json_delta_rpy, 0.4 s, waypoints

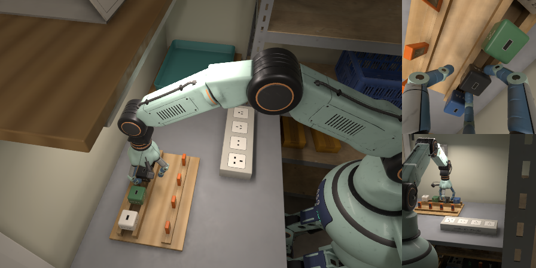R 632 12 866, 1 0 -100, 100 1 1, 64, tips 0 -41 147, 34 20 146, -34 20 146. Base. Camera 398 439 1597, 9 -64 -76, -99 -17 2

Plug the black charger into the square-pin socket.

{"arm": {"position": {"x": -0.1, "y": 0.0, "z": -0.2}, "grip": 0.29, "thumb": {"thumb_x": 0.0, "thumb_y": 12.0, "thumb_z": 0.0}, "index": {"index_x": -10.0, "index_y": -6.0, "index_z": 0.0}, "middle": {"middle_x": 10.0, "middle_y": -6.0, "middle_z": 0.0}}, "base": {"forward": 0.0, "left": -0.1, "turn_left": 0.0}}
